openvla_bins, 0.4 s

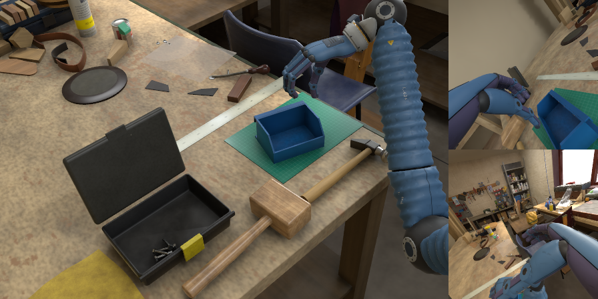R 331 -371 835, -80 38 47, 8 -70 71, 116, tips 15 -27 139, 23 111 142, 6 111 142, -11 112 137. L 186 -138 1068, -27 77 58, 94 8 34, 47, tips 15 -10 144, 23 -73 142, 6 -73 142, -11 -74 137. Camera 799, -9 -74 -67

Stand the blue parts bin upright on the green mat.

128 128 128 128 128 128 255 128 128 128 128 128 128 128 128 128 128 128 128 126 128 125 129 129 128 110 128 128 128 128 128 128 128 128 128 128 128 128
